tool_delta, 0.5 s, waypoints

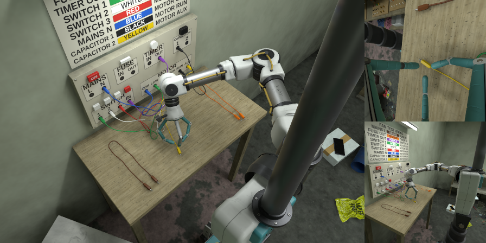R -4 1018 622, 13 85 -50, -24 52 82, 33, tips 0 -23 168, 19 12 167, -20 11 168. Base. Camera 1036, 1 80 60, 100 -1 0

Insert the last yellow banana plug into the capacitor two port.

R500502507500499501499t500500500i500500500m500500500 B500500500
